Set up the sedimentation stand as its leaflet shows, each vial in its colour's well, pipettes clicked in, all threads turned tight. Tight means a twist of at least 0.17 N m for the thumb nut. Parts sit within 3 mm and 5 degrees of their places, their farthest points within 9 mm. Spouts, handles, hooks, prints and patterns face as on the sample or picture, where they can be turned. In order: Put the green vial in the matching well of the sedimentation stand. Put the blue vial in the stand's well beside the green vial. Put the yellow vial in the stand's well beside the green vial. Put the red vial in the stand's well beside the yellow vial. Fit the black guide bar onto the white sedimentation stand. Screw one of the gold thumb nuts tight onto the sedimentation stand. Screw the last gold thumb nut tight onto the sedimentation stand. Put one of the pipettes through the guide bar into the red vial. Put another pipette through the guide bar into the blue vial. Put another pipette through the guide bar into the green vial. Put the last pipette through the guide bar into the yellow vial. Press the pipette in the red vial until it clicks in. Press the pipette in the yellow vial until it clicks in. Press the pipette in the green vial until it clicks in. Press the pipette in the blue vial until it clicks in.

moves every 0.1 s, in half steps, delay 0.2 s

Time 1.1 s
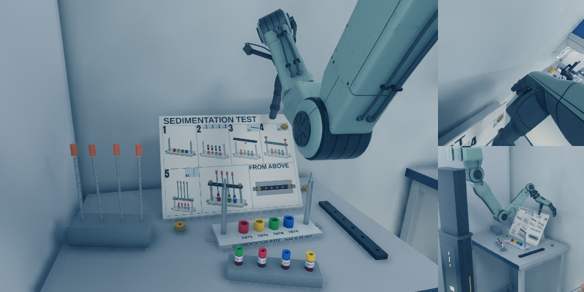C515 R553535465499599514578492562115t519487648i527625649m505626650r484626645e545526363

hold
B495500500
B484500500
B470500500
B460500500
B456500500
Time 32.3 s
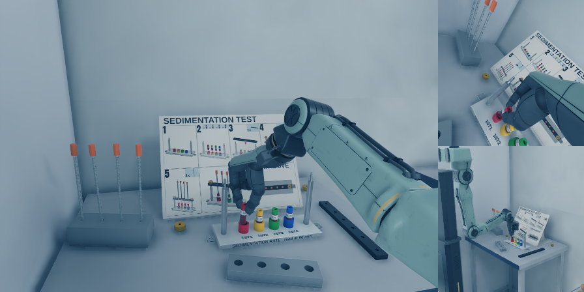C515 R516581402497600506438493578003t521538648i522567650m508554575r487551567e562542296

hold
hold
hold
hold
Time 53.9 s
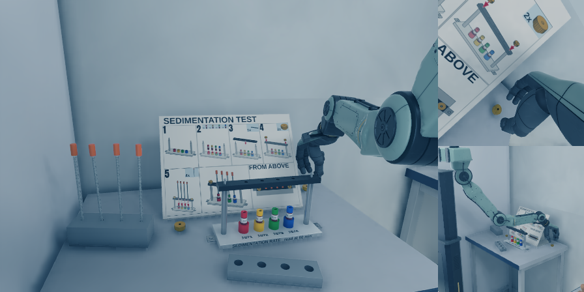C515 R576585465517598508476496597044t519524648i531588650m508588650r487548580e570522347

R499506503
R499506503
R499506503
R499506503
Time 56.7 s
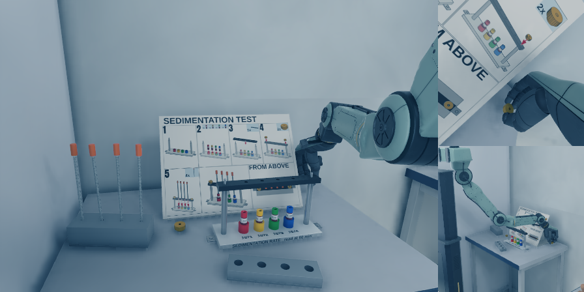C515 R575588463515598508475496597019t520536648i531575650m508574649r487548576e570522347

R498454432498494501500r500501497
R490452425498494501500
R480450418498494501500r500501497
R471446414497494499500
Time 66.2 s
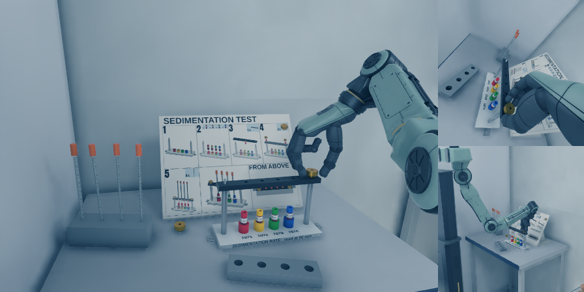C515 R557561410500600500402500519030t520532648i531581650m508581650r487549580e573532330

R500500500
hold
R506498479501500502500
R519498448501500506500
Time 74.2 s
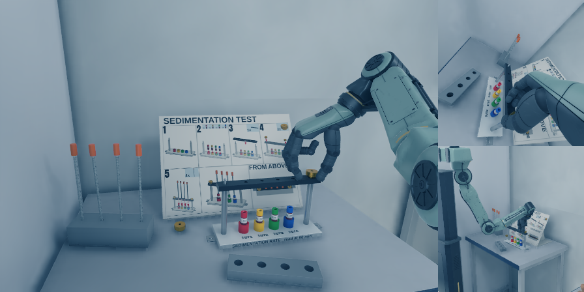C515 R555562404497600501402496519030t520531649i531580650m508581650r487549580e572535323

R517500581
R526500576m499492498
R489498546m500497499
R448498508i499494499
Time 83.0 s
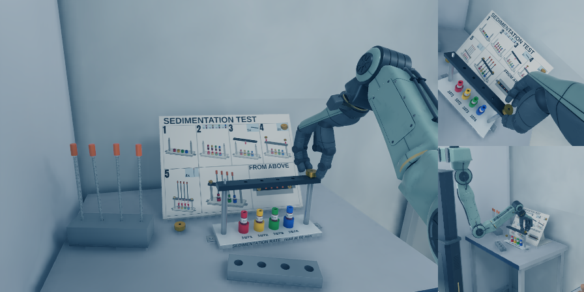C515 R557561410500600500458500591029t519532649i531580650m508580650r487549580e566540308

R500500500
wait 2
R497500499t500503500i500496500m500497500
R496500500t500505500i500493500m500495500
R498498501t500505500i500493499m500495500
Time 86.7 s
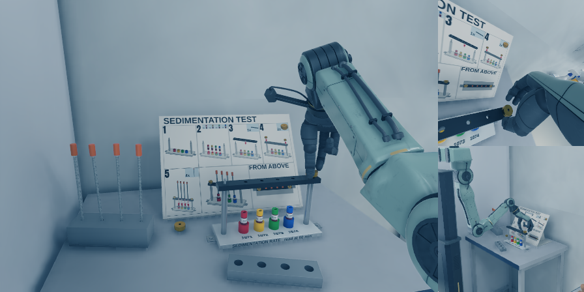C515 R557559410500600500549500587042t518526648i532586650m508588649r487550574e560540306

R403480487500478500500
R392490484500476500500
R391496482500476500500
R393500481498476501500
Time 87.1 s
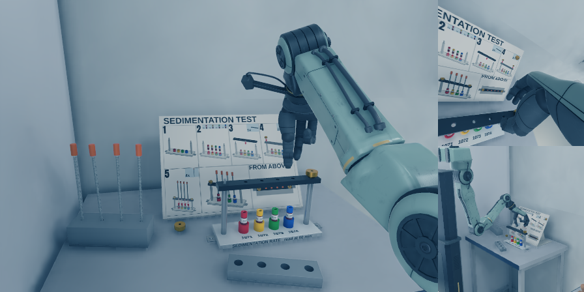C515 R540553408500600501537499593044t519524649i531588650m508588650r487549579e557540308

R393504481499476503500
R392510484501476502500
R395522486501474502500
R398534492501474502500
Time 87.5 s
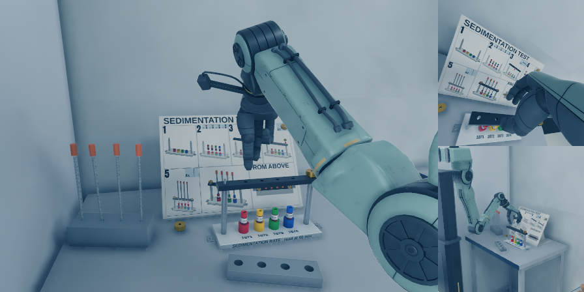C515 R516553404501600501519499598044t519524649i531588650m508588650r487549579e552539309

R405552497501472502500
R415566504501470502500
R427580511502472504500
R438588515504472503500
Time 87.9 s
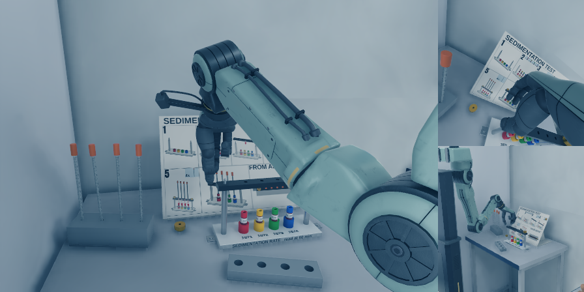C515 R494562403501600501499499600044t519524649i531588650m508588650r487549579e547538309

R455588513504476503500
R472582511502482504500
R486564507502490504500
R497544504
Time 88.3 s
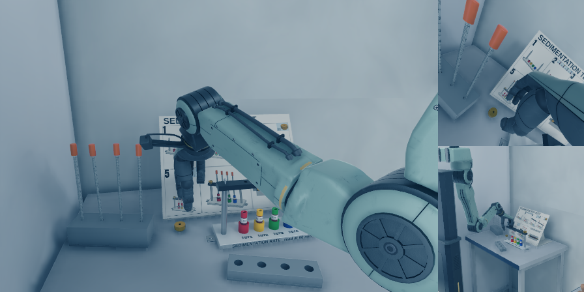C515 R481581405500600503479497598044t519525649i531588650m508588650r487549579e545538309

R503524501
R503508501
hold
hold
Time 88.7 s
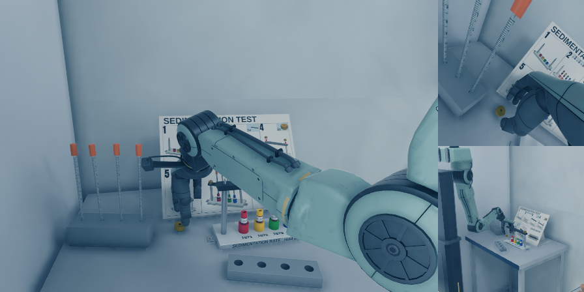C515 R480589406499600503477497597044t519525649i531588650m508588650r487549579e546538309

hold
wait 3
R492512497t500504500i500496500m500497500
R484524494t500505500i500495500m500495500
R488528497t500505500i500495500m500495500
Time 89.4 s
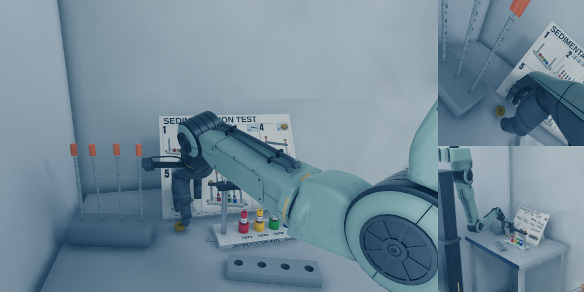C515 R480589406499600503477496597044t519525649i531587650m508587650r487549579e546538309

R495526498t500504500i500495500m500495500
R500518500t500504500i500495500m500495500
R502510499t500504500i500495500m500495500
R502506499t500504500i500495500m500495500
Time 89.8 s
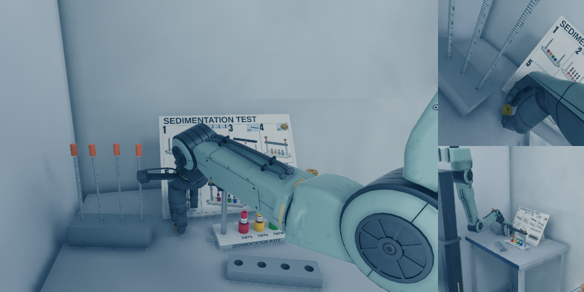C515 R478595405499600503477497597031t519531649i531580650m508581650r487549579e545538309

Rt500504500i500495500m500495500
Rt500504500i500494500m500495500
Rt500499500i499500500m500495500
R500500500t501504499i499498499m500499499
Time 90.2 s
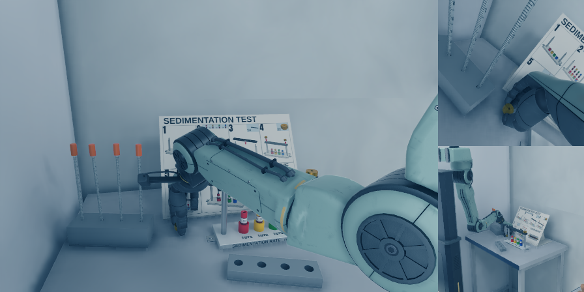C515 R478596405499600503477496597021t519534649i531575650m508575650r487549579e545538309

Rt501510497i499496498m500498498r500500498
R500498500t501511497i500495498r500500496
R500484500
R500468500t501509498i499494499m499496499r500500497
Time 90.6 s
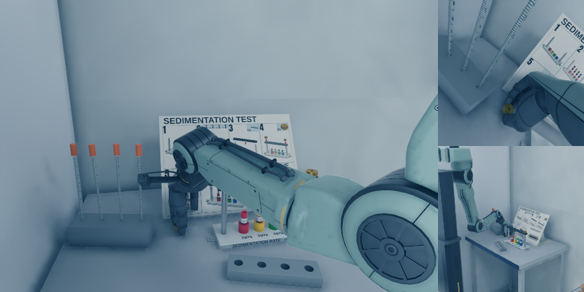C515 R478596405499600503477496597020t519535648i531574650m508574649r487549578e545538309

R508446498500496500500r500500497
R518430496500492500500r500500497
R531422491500488500500t502510498r500501497
R545420487499484498500t502511497i499493498m500496498r500501497
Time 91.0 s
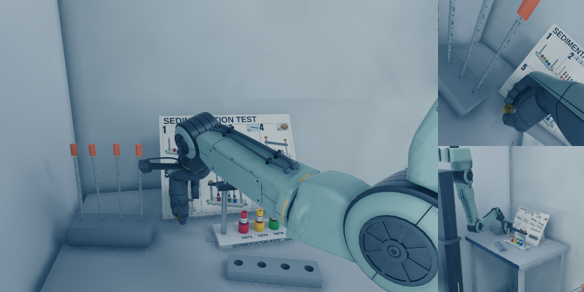C515 R479587405499600504475496597019t519536648i531574650m508573650r487549573e546538309

R547418486499482498500t502512497m500495498r500501497
R544418485498482501500r500501497
R546420484498482501500
R549428483499482498500i498492497r500501498
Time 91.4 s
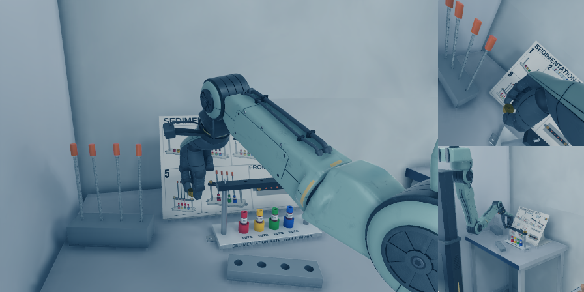C515 R488569402498600504463496593018t519536648i531574650m508573649r487550570e550539306

R557450485499484498500
R559474489499486498500
R546496493499490498500
R526508498
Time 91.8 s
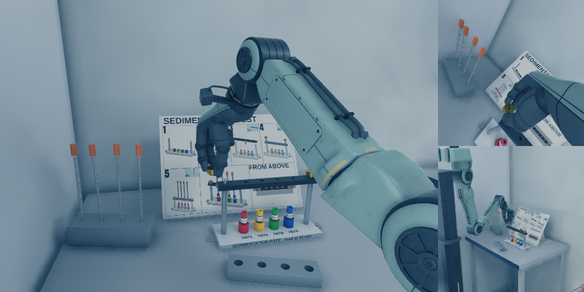C515 R500556399498600504452496587018t519536648i531574650m508573649r487551567e554540305

R511508499
hold
R500500500
hold
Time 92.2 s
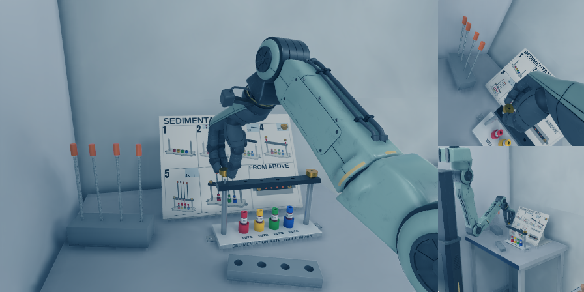C515 R505557398498600503449496586018t519536648i531574650m508573649r487551567e557541303

hold
R503504501
R503508501498498501500
R500510500
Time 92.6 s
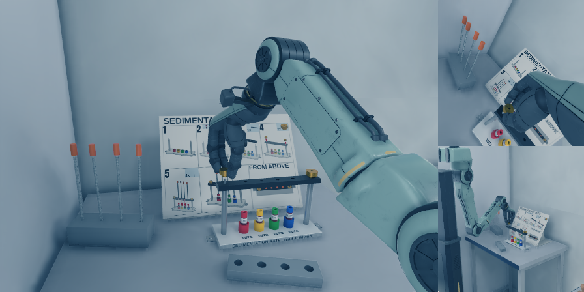C515 R505557398498600503449496586018t519536648i531574650m508573649r487551567e557541303

R500510500500500500500
R500512500
R500510500
R500508500
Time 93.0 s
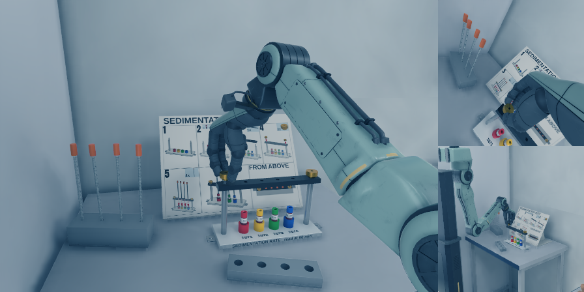C515 R505559398498600503448497586018t519536648i531574650m508573649r487551567e557541303

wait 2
R502500499t501509498i499494499m500497499
R502502499t500503500i500498500m500499500
Rt500499500i500500499m500501500
R499500494i500500499
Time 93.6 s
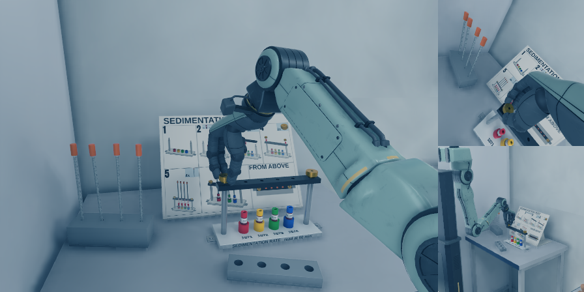C515 R505560398498600503448497586019t519536648i531575650m508573649r487551567e557541302

R483502466500496500500t500499500i500501500
R473504444500494500500t500499500m500500499
R495504476498492501500t500496500i500503500m500496498
R532502524500490500500t500497500m500490496
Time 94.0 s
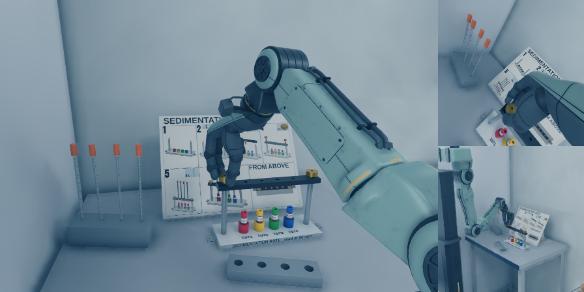C515 R503561395498600503447496585026t519535649i531576650m507584652r487551567e558541300

R564500540500492500500t500499500m499489496
R573500536498494501500m499488495
R525502541497494499500i498494499
R465500542499492498500i498491499m500501501
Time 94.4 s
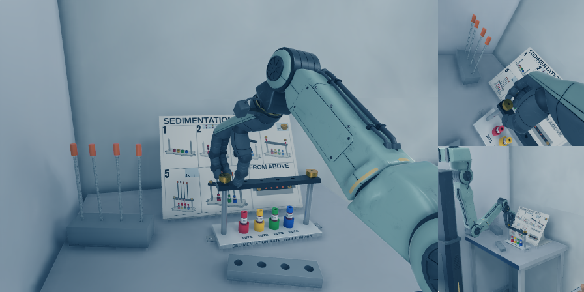C515 R509561398497600503442496581031t519532649i533587651m508577649r487551567e559541301

R448498508502492499500i499499500m500506502r500498505
R457500467502492499500i500501500m501506502r500497507
R457500461500492500500t501500500r500497508
R451498468501492502500r500500505
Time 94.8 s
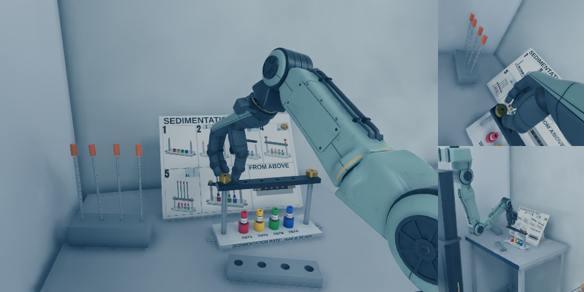C515 R506561404498600502438497578026t519532649i530578650m507577649r487550568e557540308

R481498456501492502500t507506500
R519502444500492500500t504505499
R540502485498492501500t500501500r500500502
R546498540498492501500
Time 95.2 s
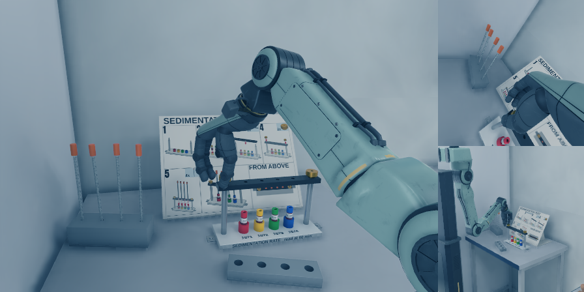C515 R500561393498600503432497574029t520532649i531580650m508580650r487549576e557541303

R558500561500492500500m499497499r500500502
R563504552500492500500m498492498r500500501
R516502546499494498500m499496499
R458498536499494498500i499493498m500499500
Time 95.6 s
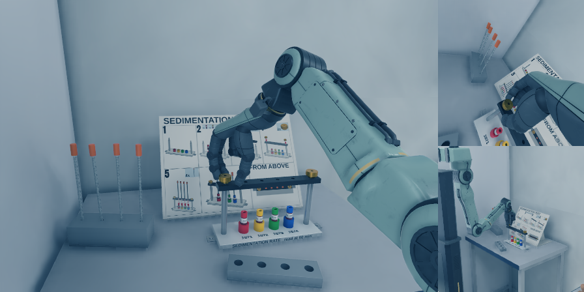C515 R509561399497600503427496569033t520532649i532587651m508582650r487549579e558540305

R448496499502492499500i500499500
R467500460500492500500m500501500r500500501
R466500454500492500500
R456500459501492502500t505502500
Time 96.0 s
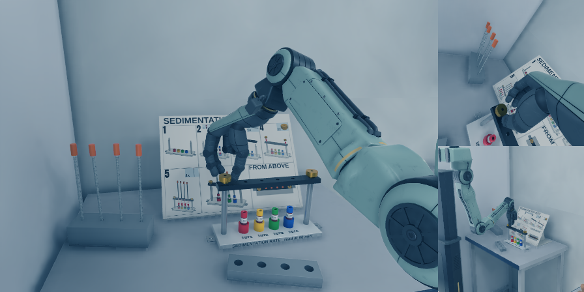C515 R505561404497600502424497565028t519532649i531580650m508580650r487549579e556539311

R489500454501492502500t505506499
R534502450500492500500
R542500495500492500500t500501500
R536498547498492501500
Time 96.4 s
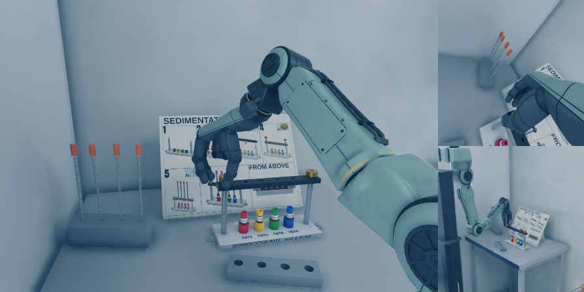C515 R500561394497600502420496560030t520531649i531580650m508581650r487549580e557540305

R547500568497494499500t499499500
R553502563499494498500m499492498
R506502548500494500500
R453500527500492500500i498492498m500499500
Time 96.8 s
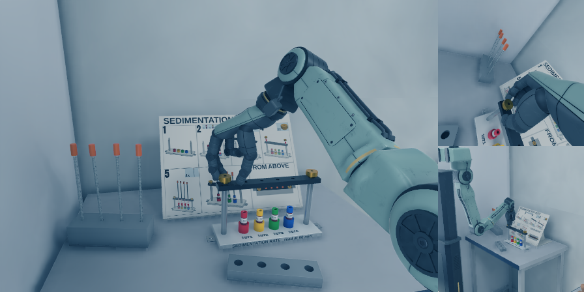C515 R509561400497600502416496554033t520532649i532588651m508582650r487549580e558540309

R452498488502492499500i499498499
R474500455502492499500i500501500m500501500
R473500449500492500500
R465498455498492501500t504503500
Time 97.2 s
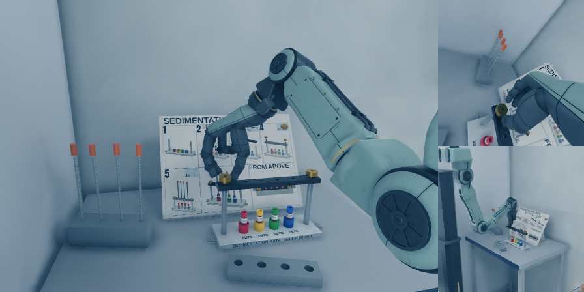C515 R504561402497600502413497549030t517530649i530579650m508580650r487549580e556538315

R500498453501492502500t505507500
R542502457500492500500t502504500
R544502503500492500500t500501500
R526500554498492501500t499499500
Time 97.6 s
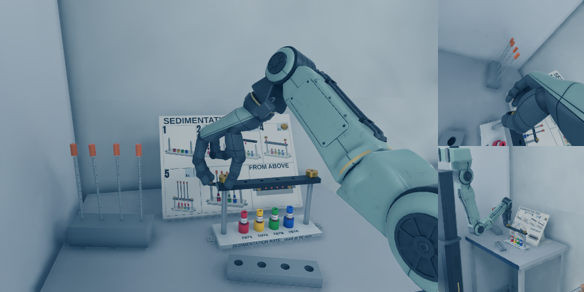C515 R501561393497600502410496544030t520531649i531581650m508581650r487549580e557540308

R533500577498494501500m500496499
R541502571499494498500m499492498
R498500546501492497500i499494499m500497500
R448498516500492500500i499492499
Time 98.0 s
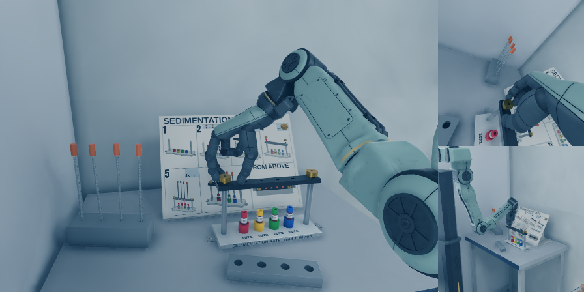C515 R507561399496600501408496538033t520532649i532586651m508583650r487549580e558538314

R455498480501492502500i500498500m500501501
R483500452502494499500m500501500
R483500446502494499500i500501500
R475498450501492502500
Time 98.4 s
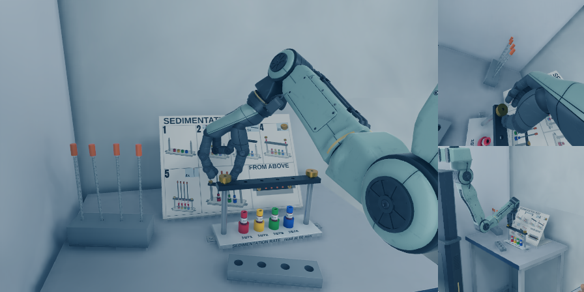C515 R503561402497600501405497532030t517530649i531579650m508580650r487549580e555536320

R509500454499492503500t505507499
R550502465498492501500t502504499
R541502511498492501500t500501500
R515500559500492500500
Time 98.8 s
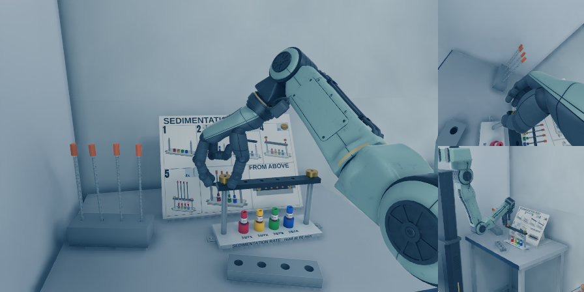C515 R503561391496600501404496527029t520532649i531580650m508581650r487549580e557539312

R520500582499492498500t499499500m499497499
R531500572499494498500m499493498
R505500520500498496500
R472500465498500492500i499492498m500499500
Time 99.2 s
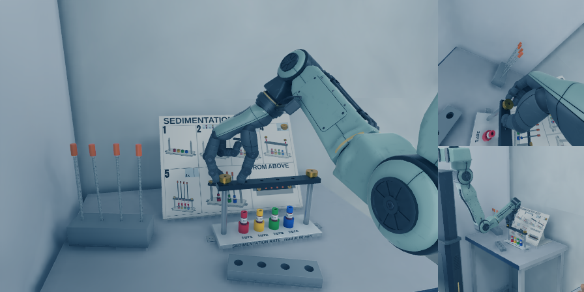C515 R508561402496600500402496520033t520532649i532587651m508581650r487549580e557536320

R470498457i500494499
Rm500501500
R497500499i500499500
Ri500502500
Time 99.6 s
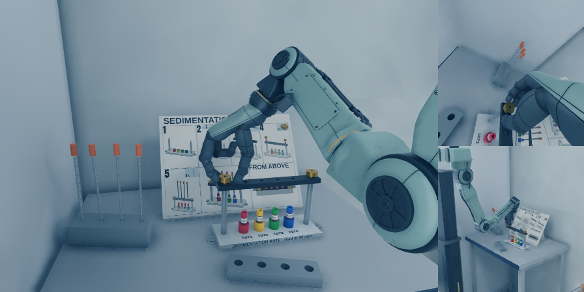C515 R505561398500600500402500520029t519531648i531579650m508580650r487549580e556536320

hold
hold
R498498496
R496498497
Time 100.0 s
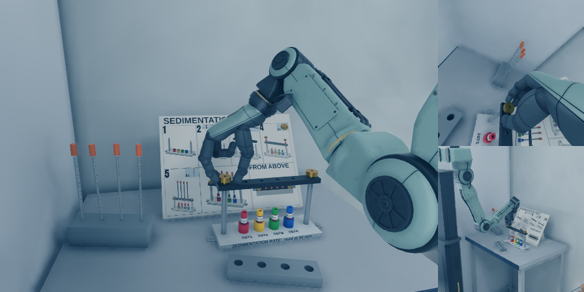C515 R505562399500600500402500519029t519532648i531580650m508581650r487549580e556536320

hold
hold
hold
hold
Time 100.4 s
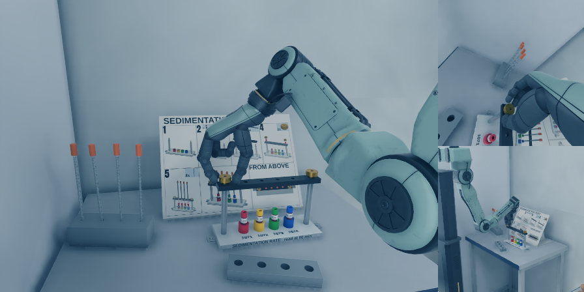C515 R505561398500600500402500519029t519532648i531580650m508581650r487549580e555536320

R514500464502500504500
R525498441501500506500
R514498484500500504500
R502500546501500502500m500493498
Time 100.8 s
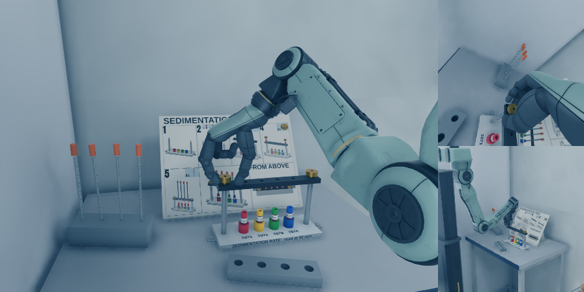C515 R505561395499600500402499519031t519532648i531580650m508583650r487549580e556537317

R514500578m499492498
R526502576m499490498
R490500547
R448498508i499493499m500501500
